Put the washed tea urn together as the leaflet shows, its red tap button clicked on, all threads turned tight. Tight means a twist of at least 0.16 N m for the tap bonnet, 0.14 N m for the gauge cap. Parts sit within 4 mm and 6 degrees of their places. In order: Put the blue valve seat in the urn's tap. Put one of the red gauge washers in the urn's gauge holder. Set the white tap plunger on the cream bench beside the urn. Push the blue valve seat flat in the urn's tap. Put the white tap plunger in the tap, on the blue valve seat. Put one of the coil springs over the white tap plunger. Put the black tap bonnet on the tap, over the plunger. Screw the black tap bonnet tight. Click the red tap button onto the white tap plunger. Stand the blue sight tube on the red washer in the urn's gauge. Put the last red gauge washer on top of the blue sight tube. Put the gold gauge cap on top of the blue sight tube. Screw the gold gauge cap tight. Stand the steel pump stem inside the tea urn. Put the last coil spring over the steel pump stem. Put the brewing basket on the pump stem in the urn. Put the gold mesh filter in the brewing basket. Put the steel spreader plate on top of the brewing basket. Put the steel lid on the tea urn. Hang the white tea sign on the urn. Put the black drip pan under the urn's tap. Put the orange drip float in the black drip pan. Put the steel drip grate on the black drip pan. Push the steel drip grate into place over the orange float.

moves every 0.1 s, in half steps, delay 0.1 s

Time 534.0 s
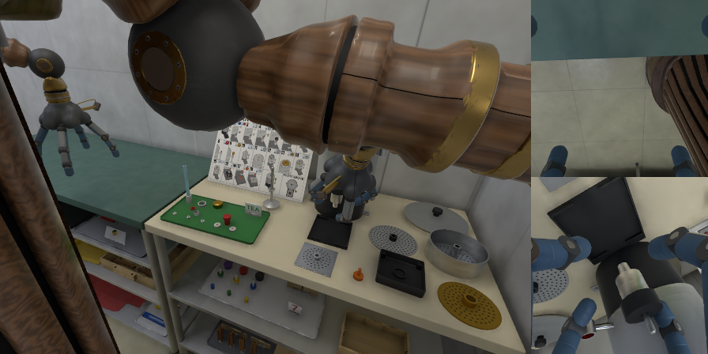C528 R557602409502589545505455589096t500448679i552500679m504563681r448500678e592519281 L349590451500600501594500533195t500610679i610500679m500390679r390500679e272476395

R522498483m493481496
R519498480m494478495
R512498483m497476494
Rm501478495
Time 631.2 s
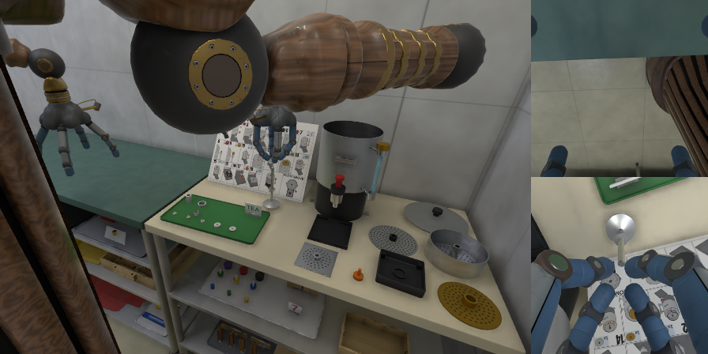C528 R511586452500600500489500599023t500479679i521500679m500521679r479500679e582506376 L349590451500600501594500533195t500610679i610500679m500390679r390500679e272476395

R501500498
hold
R500518500
R498540499
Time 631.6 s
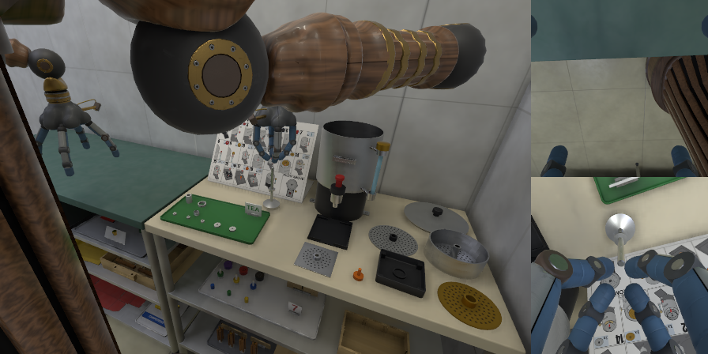C528 R511588453500600500488500599023t500479679i521500679m500521679r479500679e582507376 L349590451500600501594500533195t500610679i610500679m500390679r390500679e272476395

R498550499e494526508
R501546498e495520507
R501530498
hold
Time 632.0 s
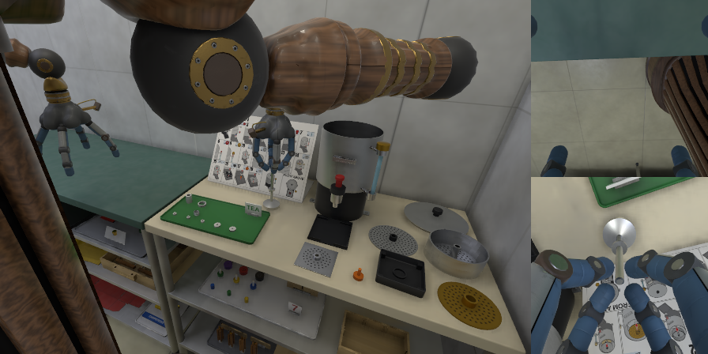C528 R510598453500600500489500599023t500479679i521500679m500521679r479500679e582512377 L349590451500600501594500533195t500610679i610500679m500390679r390500679e272476395

hold
R500498496
hold
hold
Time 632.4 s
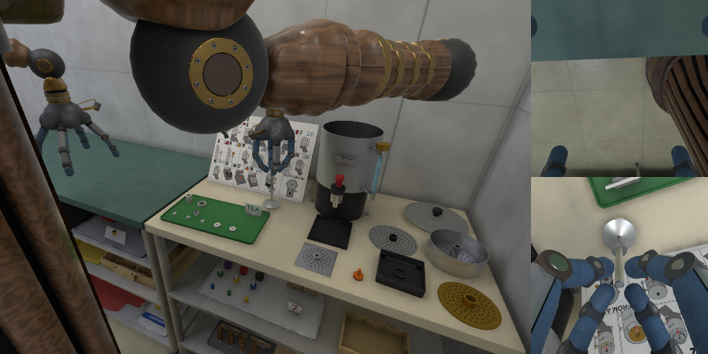C528 R510598453500600500489500599023t500479679i521500679m500521679r479500679e582512377 L349590451500600501594500533195t500610679i610500679m500390679r390500679e272476395

R502498496
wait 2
Rt500502500i498500500m500498500r501500500
Rt500505500i495500500m500495500r504500500
Rm500495500
Rt500505500i494500500m500494500r505500500
Rt500505500i494500500m500494500r505500500
